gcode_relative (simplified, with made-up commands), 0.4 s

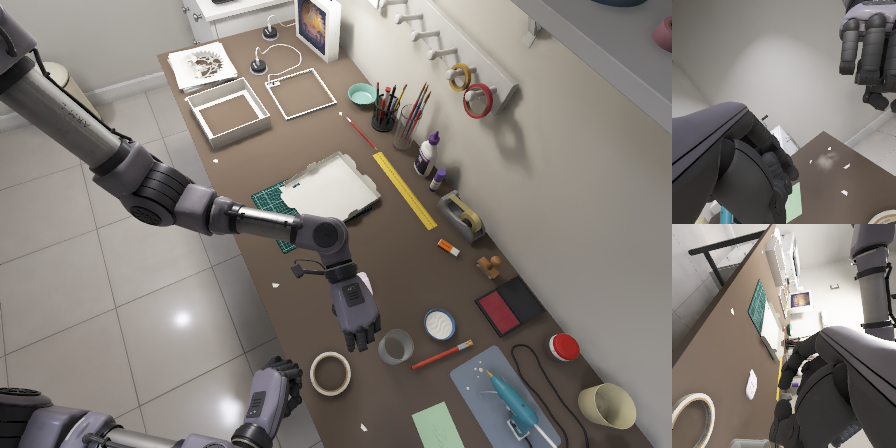R 504 -52 169, 57 40 -72, -42 89 17, 3, tips 15 34 108, 22 59 109, 5 44 74, -11 40 66, -27 37 60. L 600 26 183, 26 -47 -84, -41 74 -54, 0, tips 21 -44 80, 20 -47 124, 5 -44 74, -11 -40 66, -27 -37 60. Base. Camera 550 -97 914, -3 47 -88, 98 17 5

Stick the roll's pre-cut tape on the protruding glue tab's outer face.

T1 G91 G1 X-0.1 Y0.0 Z-38.1 A0.0 B0.0 C0.0 S2.4
T2 G91 G1 X0.0 Y0.0 Z-38.0
